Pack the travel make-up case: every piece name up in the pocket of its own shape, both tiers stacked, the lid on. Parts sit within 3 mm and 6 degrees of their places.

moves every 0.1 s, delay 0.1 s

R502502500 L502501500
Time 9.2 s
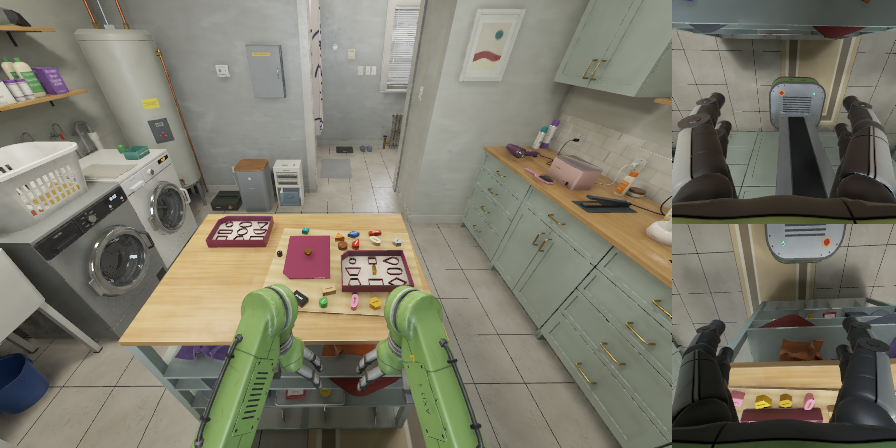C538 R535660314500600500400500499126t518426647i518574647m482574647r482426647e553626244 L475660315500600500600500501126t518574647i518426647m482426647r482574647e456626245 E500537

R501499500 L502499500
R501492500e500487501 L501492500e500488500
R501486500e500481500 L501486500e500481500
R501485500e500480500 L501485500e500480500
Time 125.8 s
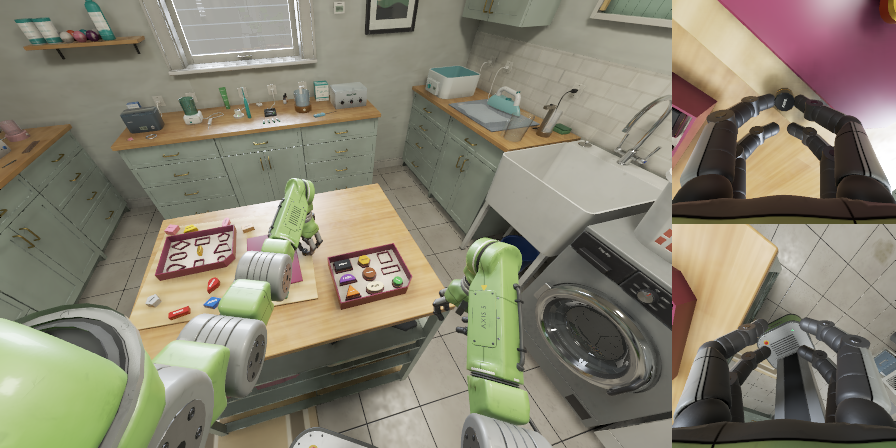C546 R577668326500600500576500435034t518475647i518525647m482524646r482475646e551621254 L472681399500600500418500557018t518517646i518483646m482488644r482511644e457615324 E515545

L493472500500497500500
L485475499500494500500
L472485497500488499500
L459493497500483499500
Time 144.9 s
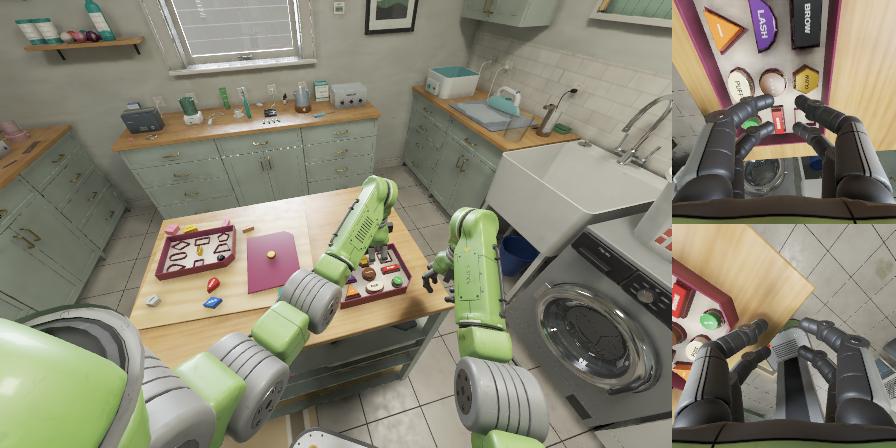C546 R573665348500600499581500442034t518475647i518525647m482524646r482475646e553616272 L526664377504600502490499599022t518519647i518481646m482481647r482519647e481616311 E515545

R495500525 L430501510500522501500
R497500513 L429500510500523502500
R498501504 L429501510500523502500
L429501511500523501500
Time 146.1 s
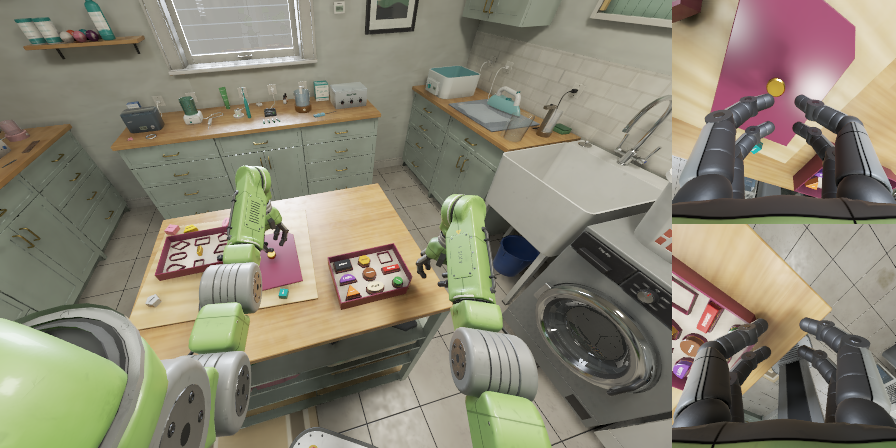C546 R572664357500600500583500444034t518475647i518525647m482524646r482475646e554613283 L441664390502600499576499565022t518519647i518481646m482481647r482519647e444612314 E515545

L445502510501515501500
L457502508500511501500
L472502506500506501500
L484501505
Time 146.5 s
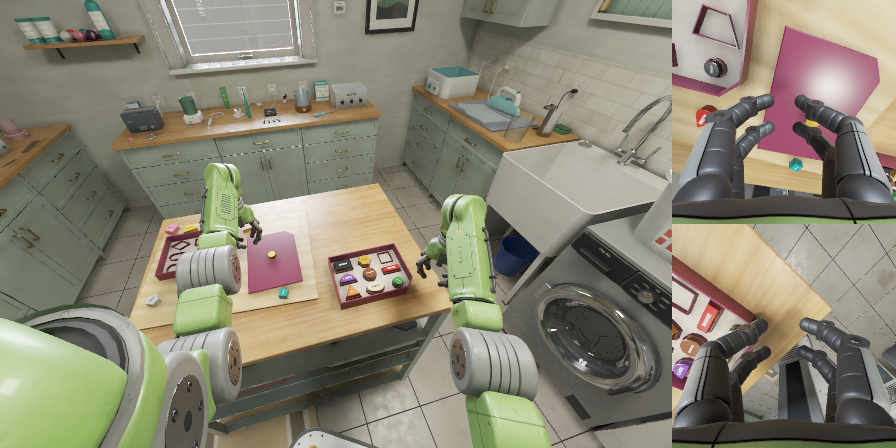C546 R573664357500600500583500444034t518475647i518525647m482524646r482475646e554613283 L421664393501600499587500549022t518519647i518481646m482481647r482519647e434607319 E515545

L493501503
hold
hold
hold
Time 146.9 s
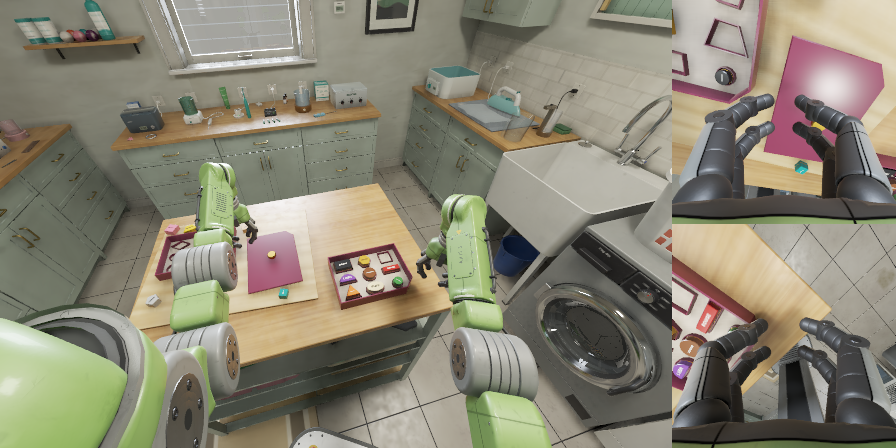C546 R572665357500600500583500444034t518475647i518525647m482524646r482475646e554613283 L419664394500600500587500549022t518519647i518481646m482481647r482519647e432606321 E515545

hold
hold
hold
L499503503
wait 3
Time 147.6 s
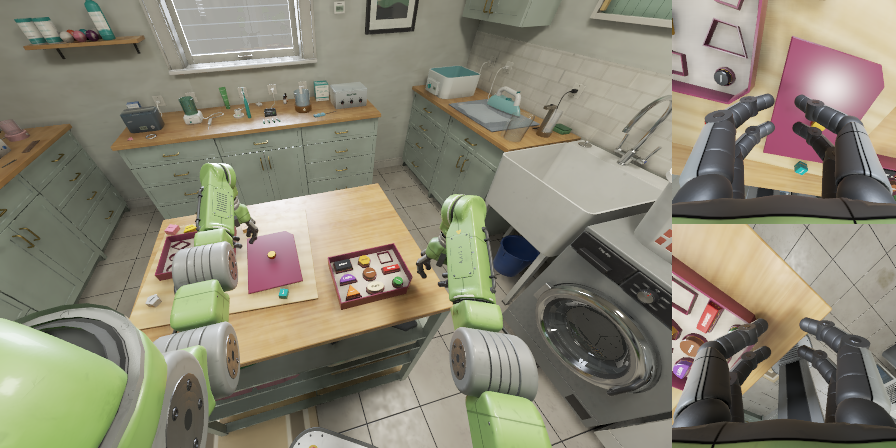C546 R572665357500600500583500444034t518475647i518525647m482524646r482475646e554613283 L419664394500600499587500549022t518519647i518481646m482481647r482519647e432606321 E515545

B499502503
B495507512
B488516527
B481525543
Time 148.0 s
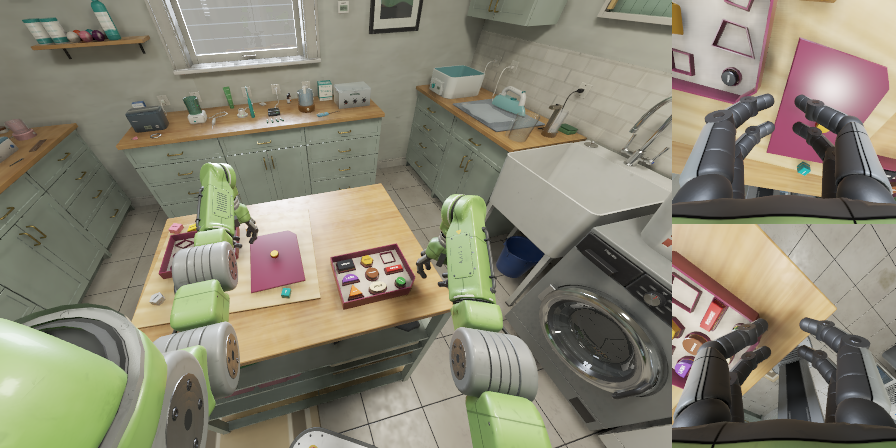C546 R572665357499600500583501444034t518475647i518525647m482524646r482475646e553613282 L418664394500600499587500549022t518519647i518481646m482481647r482519647e432606321 E515545

B474532556
B469538565
B466542573
B465544576
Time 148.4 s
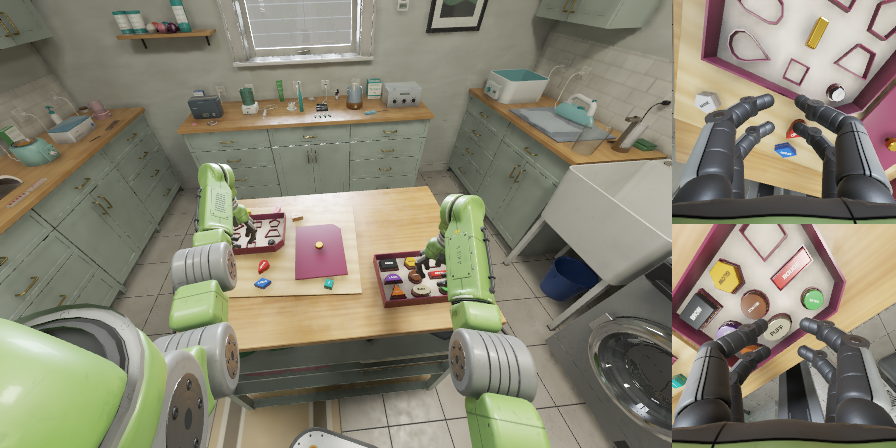C546 R572664356500600500583500444034t518475647i518525647m482524646r482475646e557613280 L418665393500600499587500549022t518519647i518481646m482481647r482519647e437606322 E515545

B464546573
L505497493 B466544569
L503493488 B469538566
Le508487506 B473531559
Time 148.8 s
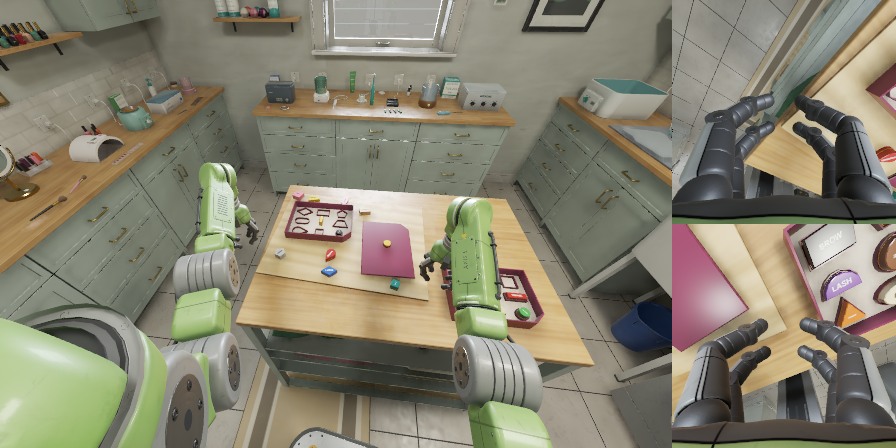C547 R577665351501600500583499444034t518475647i518525647m482524646r482475646e564614272 L423666388501600499587500549022t518519647i518481646m482481647r482519647e444607312 E515545

Re506498511 Le504485509 B479525546
B488514528
hold
hold
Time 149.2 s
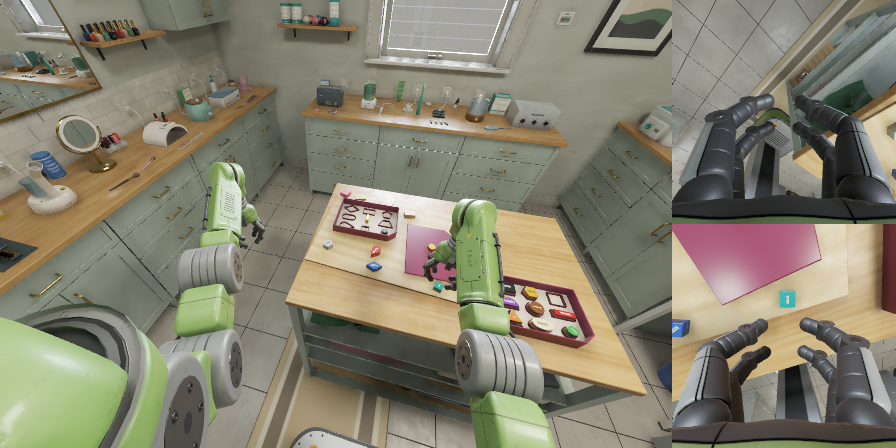C546 R583665356501600500583499444034t518475647i518525647m482524646r482475646e570615282 L430666394501600500587499549022t518519647i518481646m482481647r482519647e449606320 E515545

hold
hold
hold
hold
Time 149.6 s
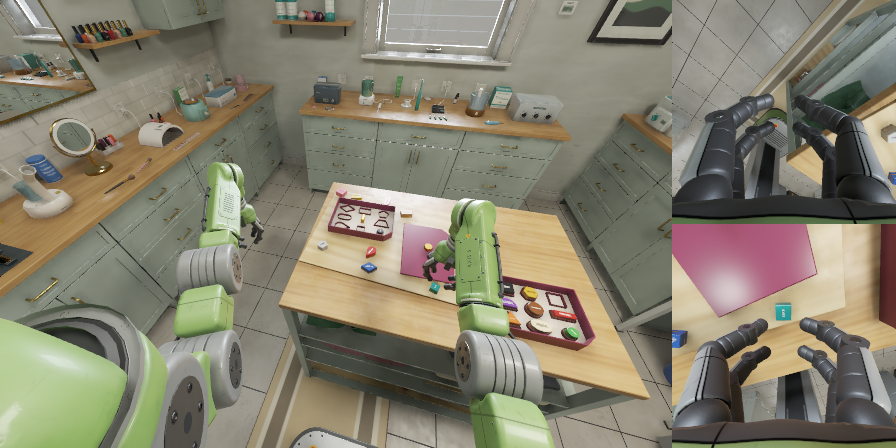C546 R580666354500600500583500444034t518475647i518525647m482524646r482475646e563615279 L426666392500600499587500549022t518519647i518481646m482481647r482519647e442605316 E515545

hold
hold
hold
hold
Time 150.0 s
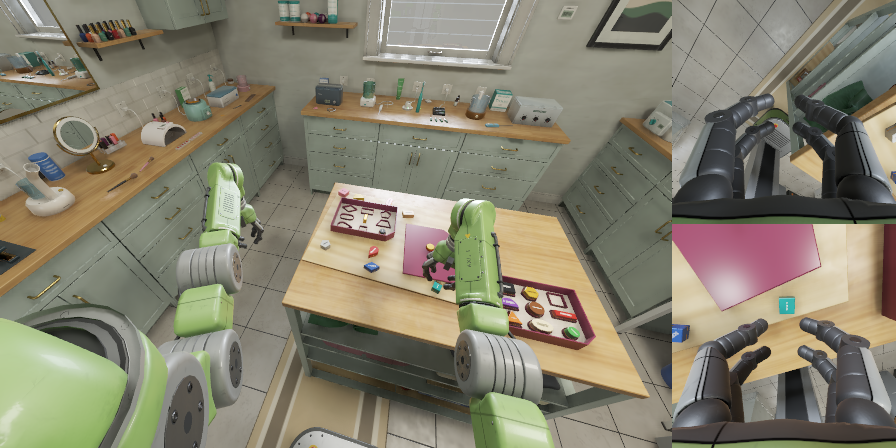C546 R581666355500600500583500444034t518475647i518525647m482524646r482475646e565615280 L427666393501600499587500549022t518519647i518481646m482481647r482519647e444606317 E515545

hold
R500501498t500498500i500501500m500502500r500498500
R502503499
R504510500
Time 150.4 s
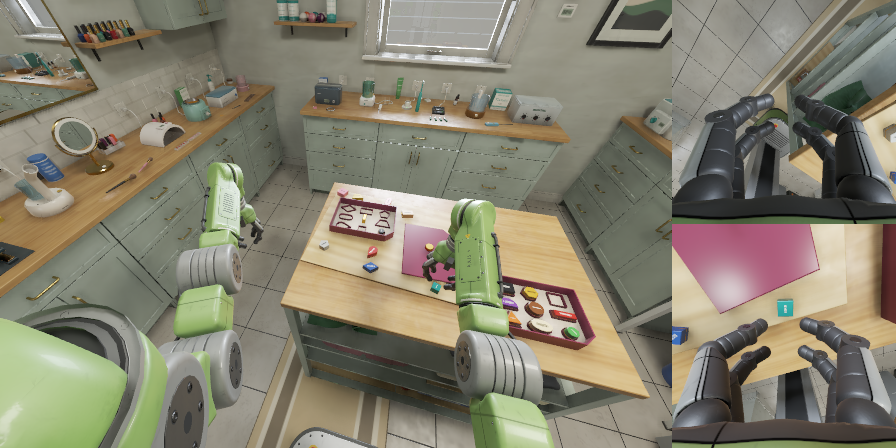C546 R581666355500600500583500444036t518474647i518526647m482525646r482475646e564615280 L426666392500600499587500549022t518519647i518481646m482481647r482519647e443606317 E515545

R506517501500501500500
R505521501
R503519500
R501516498
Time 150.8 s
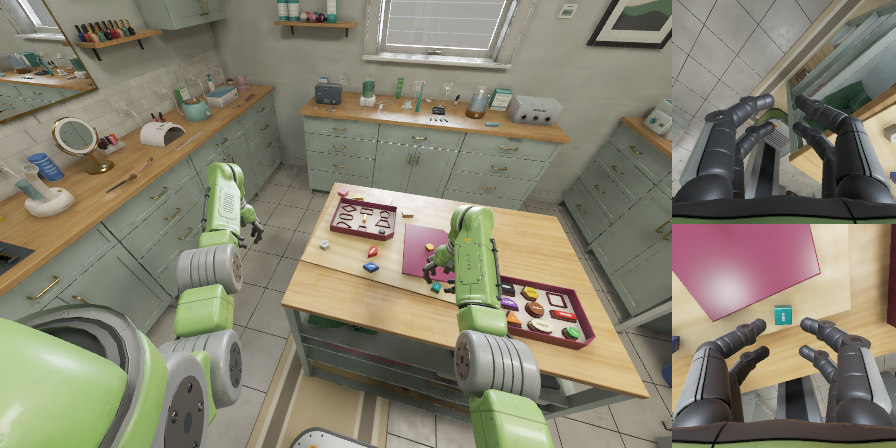C546 R582673356500600500582500443037t518473647i518526647m482526646r482474646e565617280 L427666392500600499587500549022t518519647i518481646m482481647r482519647e444606317 E515545

R500512498
R500508498
R500505499
hold
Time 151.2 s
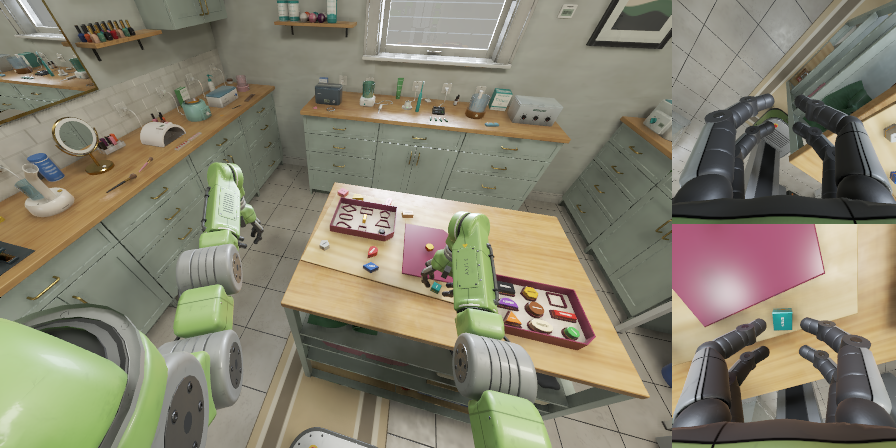C546 R582677356500600500582500443037t518473647i518526647m482526646r482474646e565620280 L427666392501600499587500549022t518519647i518481646m482481647r482519647e444606317 E515545

R500502499
hold
hold
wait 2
R501501499
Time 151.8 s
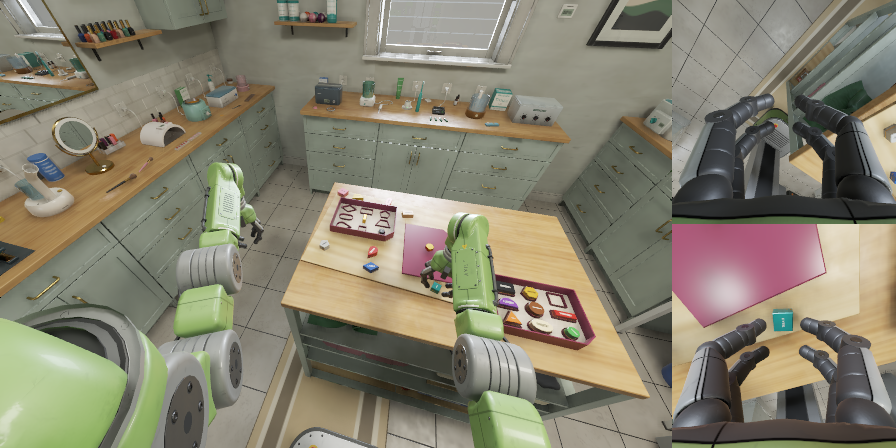C546 R582677356500600500582500443037t518473647i518526647m482526646r482474646e565620280 L427666392501600499587500549022t518519647i518481646m482481647r482519647e444606317 E515545

R502501498
hold
hold
R501500498
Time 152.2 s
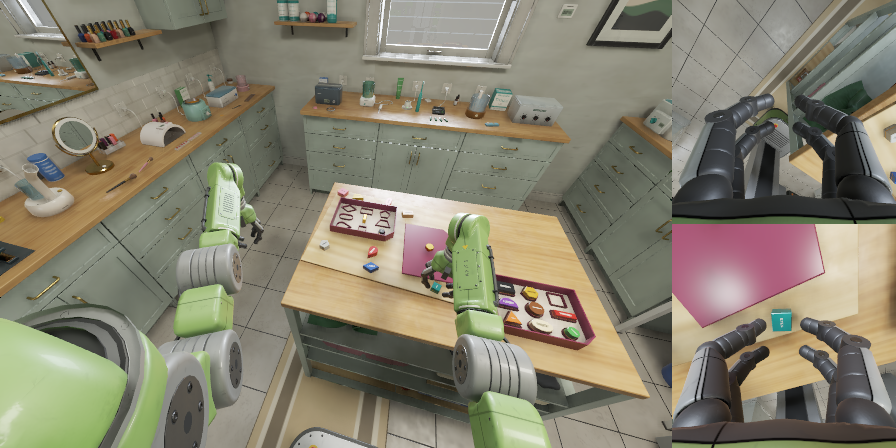C546 R583677355500600500582500443037t518473647i518526647m482526646r482474646e565620280 L427666392501600499587500549022t518519647i518481646m482481647r482519647e444606317 E515545

hold
R500502498
R499508498
R497514497500499501500
R497515497
R499512498
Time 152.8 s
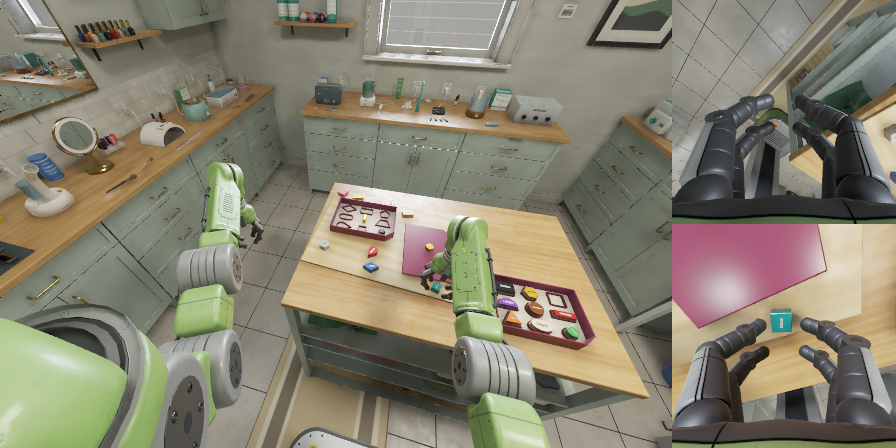C546 R582680355500600500582500443037t518473647i518526647m482526646r482474646e565622279 L427666392501600499587500549022t518519647i518481646m482481647r482519647e444606317 E515545

R500508499
hold
hold
hold
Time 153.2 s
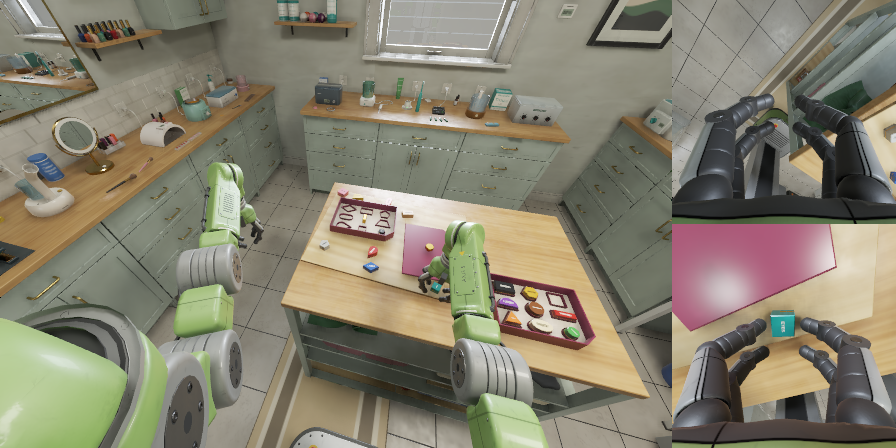C546 R581683355499600500583500444037t518473647i518526647m482526646r482474646e565623279 L427666392501600499587500549022t518519647i518481646m482481647r482519647e444606317 E515545

Rt500505500i500495500m500496500r500504500
hold
Rt500505500i500495500m500496500r500504500
Rt500505500i500495500m500496500r500504500
Rt500505500i500495500m500496500r500504500
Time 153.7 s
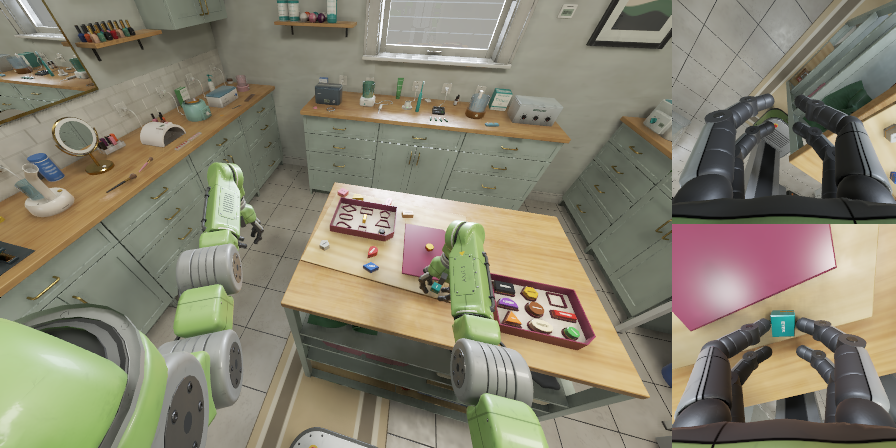C546 R582683355499600500583500444027t518479647i518521647m482522646r482477646e565623279 L427666392501600499587500549022t518519647i518481646m482481647r482519647e444606317 E515545

Rm500496500r500504500
Rt500501499i500497499m500499500r500501500
Rt500505498i500492497m500495498r500505498
R501498499 L502500499
R501492499m500495499r500505499 L503500500
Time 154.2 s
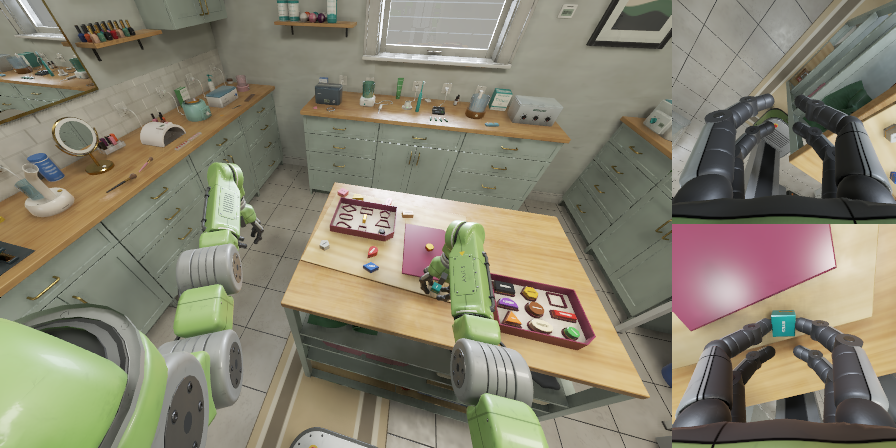C546 R582683355499600500583500444023t518480647i518519647m482518646r482481646e565623279 L427666392501600499587500549022t518519647i518481646m482481647r482519647e444606317 E515545

R501481499t500506498 L504499501501501501500
R500471498 L504499501
R497467498500504500500
R490469497500509500500
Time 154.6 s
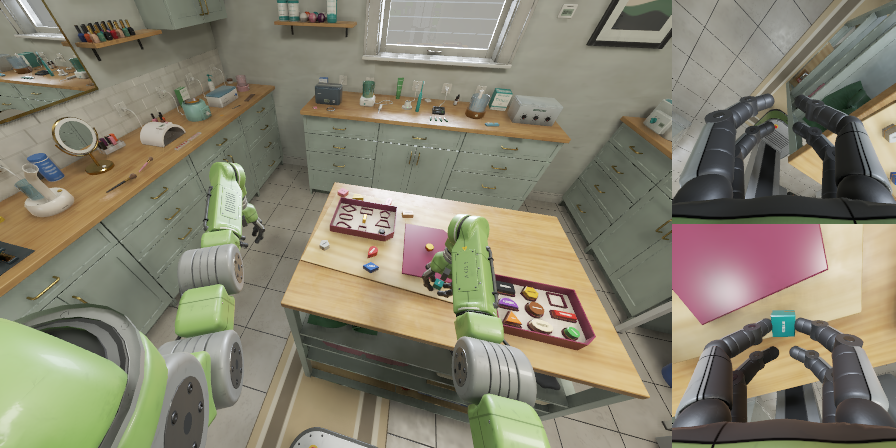C546 R582676355499600500583501444022t518481646i518519646m482514645r482486645e565620279 L428666393500600500588500548022t518519647i518481646m482481647r482519647e444606317 E515545

R480477497500519500500
R469488496499530500500
R458497494499539500500
R450500493499546500500
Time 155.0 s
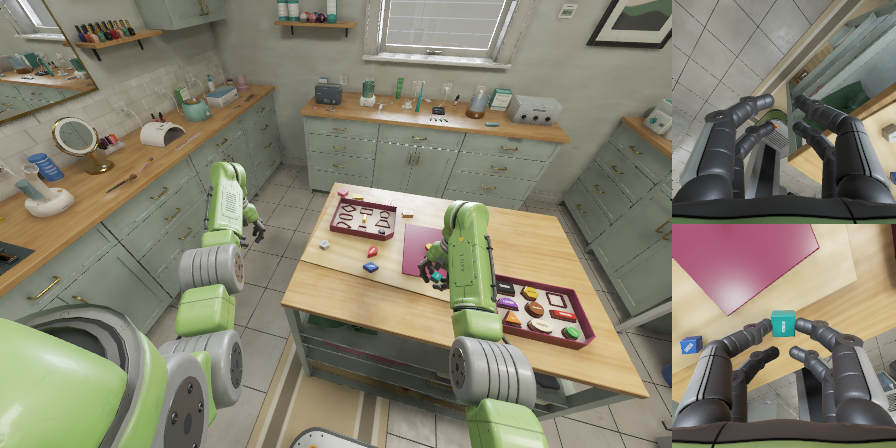C546 R574666354500600501566501425022t518481646i518519646m482513645r482486645e562618278 L428666393500600500588500548022t518519647i518481646m482481647r482519647e444606317 E515545

R446501493500549500500
R445501493500548500500
R451502493500540500500
R461501494499530500500
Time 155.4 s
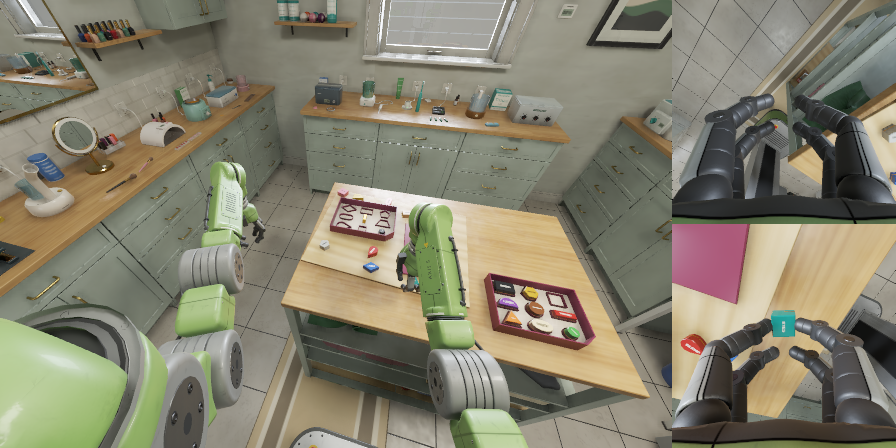C546 R553666351501600500506500400022t518481646i518519646m482513645r482486645e553623276 L428666393500600500588500548022t518519647i518481646m482481647r482519647e445606317 E515545

R473501496499519501500
R484501498500510501500
R494501499
R499500499
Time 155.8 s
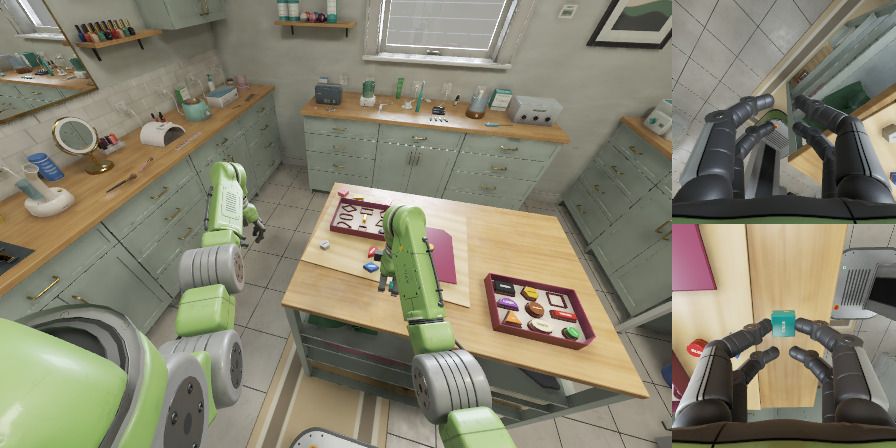C546 R540666350501600500475500403022t518481646i518519646m482513645r482486645e549625276 L428666393500600500588500548022t518519647i518481646m482481647r482519647e445606317 E515545

hold
hold
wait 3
L502499498
L502499497
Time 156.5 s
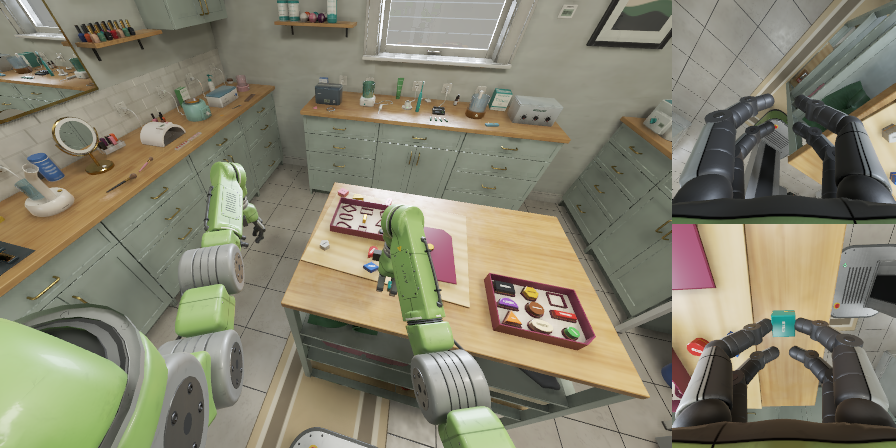C546 R540666350500600500475500403022t518481646i518519646m482513645r482486645e548625276 L428666393500600500588500548022t518519647i518481646m482481647r482519647e445606317 E515545

hold
hold
hold
hold
B499502498
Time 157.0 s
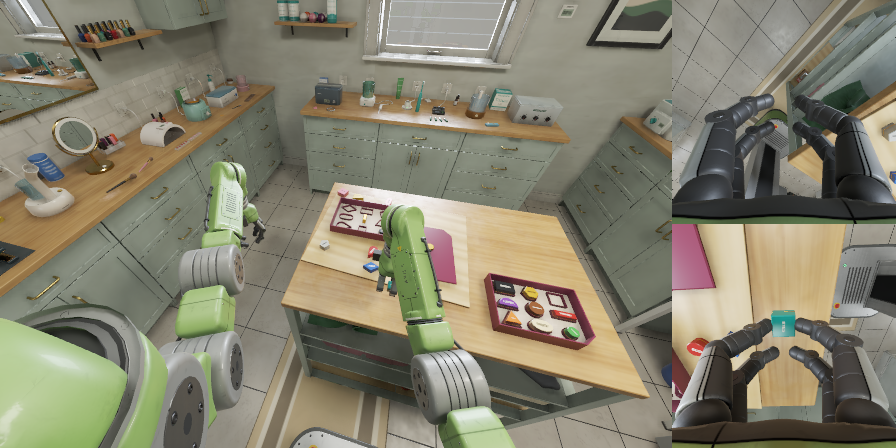C546 R540666350500600500475500403022t518481646i518519646m482513645r482486645e548625276 L428665393500600500588500548022t518519647i518481646m482481647r482519647e445606317 E515545

B499505496
R500501498 B499508493
B499511490
B498514487
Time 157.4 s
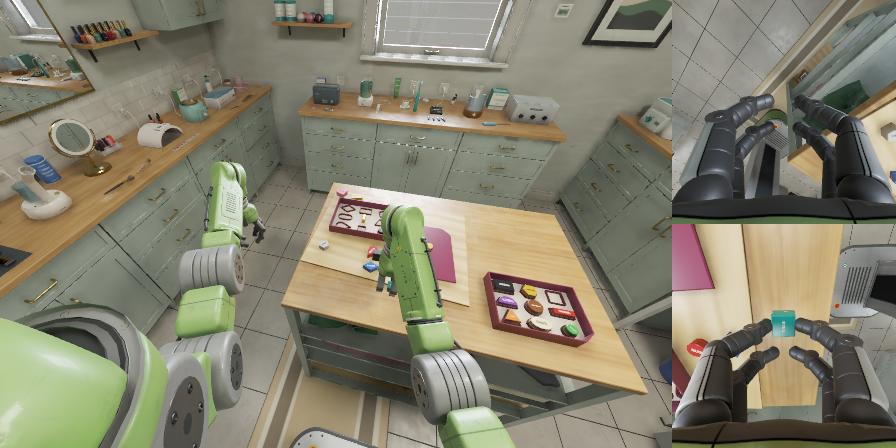C546 R539666350500600500475500403022t518481646i518519646m482513645r482486645e548625276 L428665393500600500588500548022t518519647i518481646m482481647r482519647e444606317 E515545

B498517484
B497520481
B497523478
B497526476
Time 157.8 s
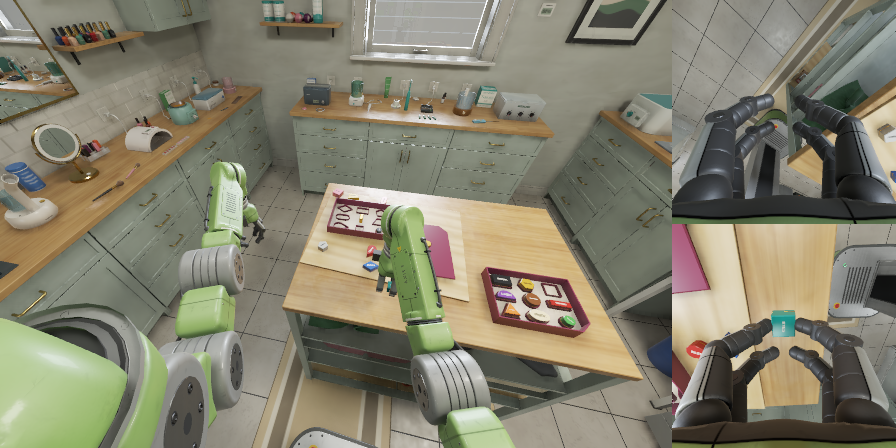C546 R539666350500600500475500403022t518481646i518519646m482513645r482486645e549625276 L428665393500600500588500548022t518519647i518481646m482481647r482519647e445606316 E515545

B497529473
B496531470
B496534468
B496537466
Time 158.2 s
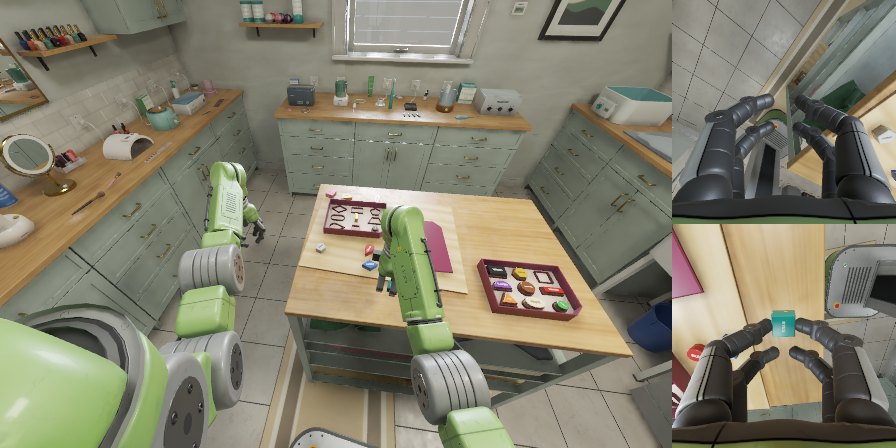C546 R539666350500600500475500403022t518481646i518519646m482513645r482486645e549625276 L428666393500600500588500548022t518519647i518481646m482481647r482519647e445606316 E515545

B495540463
B495542460
B495544458
B495546456
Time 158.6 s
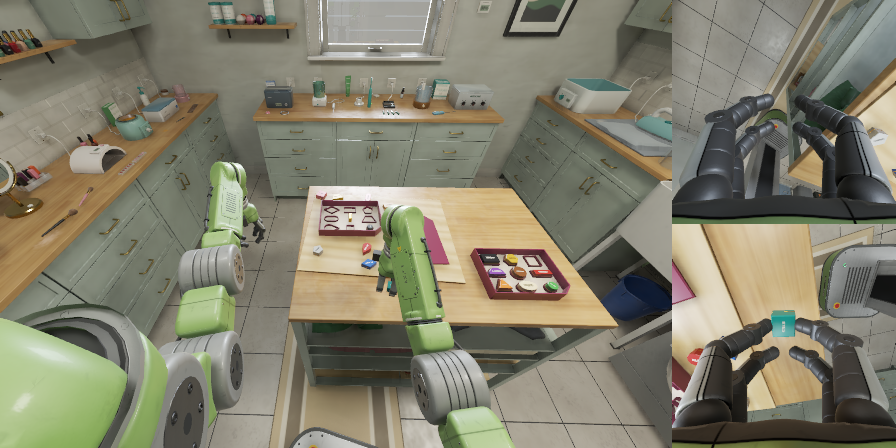C546 R539666350500600500475500403022t518481646i518519646m482513645r482486645e549625276 L428665393500600500588500548022t518519647i518481646m482481647r482519647e445606316 E515545

B495549454
B495551452
B495553450
B494555448
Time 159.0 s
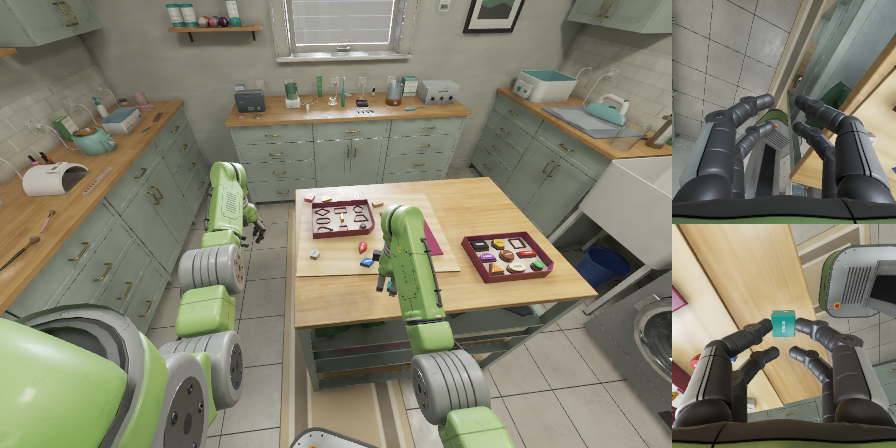C546 R539666350500600500475500403022t518481646i518519646m482513645r482486645e550625277 L428665393500600500588500548022t518519647i518481646m482481647r482519647e445606316 E515545

B494557446
B494558445
B494560444
L505499502500500500500 B494563442
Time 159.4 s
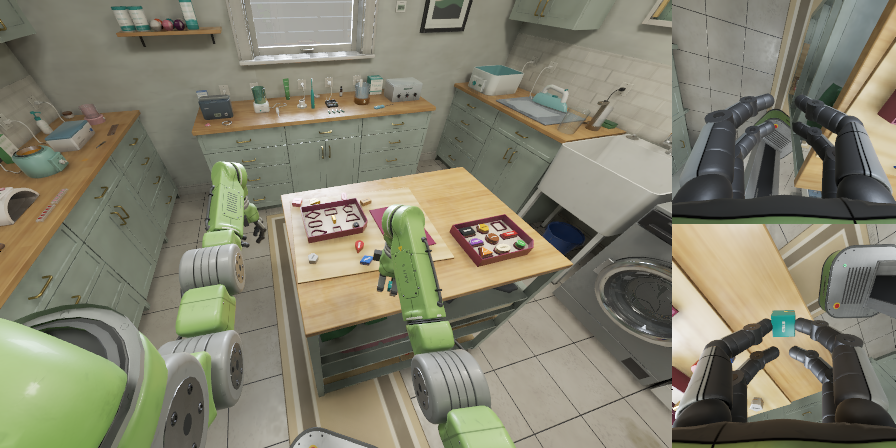C546 R542665351501600500475500403022t518481646i518519646m482513645r482486645e555625280 L431665394500600501588499548022t518519647i518481646m482481647r482519647e451605319 E515545

L511502507 B494564440
B495564439
B495565438
B494566437
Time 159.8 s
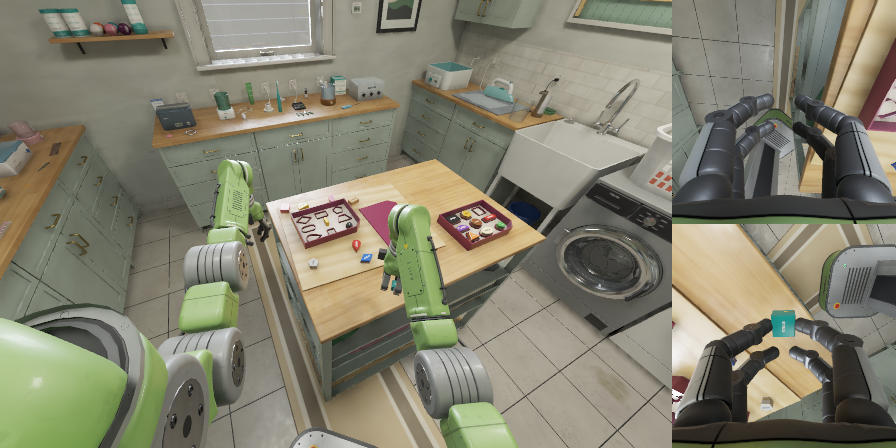C546 R545666353500600500475500403022t518481646i518519646m482513645r482486645e557625281 L434665396500600500588500548022t518519647i518481646m482481647r482519647e453605320 E515545

B493567436
B493569436
B493569436
B494569435
